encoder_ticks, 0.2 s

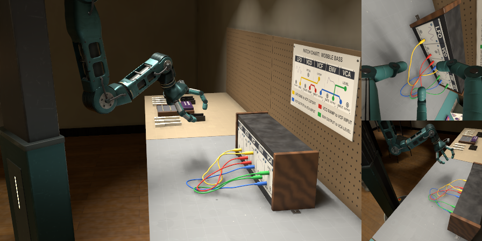R joints 1 0 117 10 -89 84, 483 -59 199, 46 -51 -73, -18 -86 48, 63, tips 0 -40 146, 34 20 146, -34 20 146. Torso joints 821. Base. Camera -482 -1096 576, 62 73 -27, 76 -65 -2
2054,2047,3380,2158,1038,3003,63,0,-40,146,34,20,146,-34,20,146,821,0,0,2048

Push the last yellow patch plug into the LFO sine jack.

2074,2082,3305,2166,1054,2988,45,0,-28,137,24,14,137,-24,14,137,821,0,0,2048
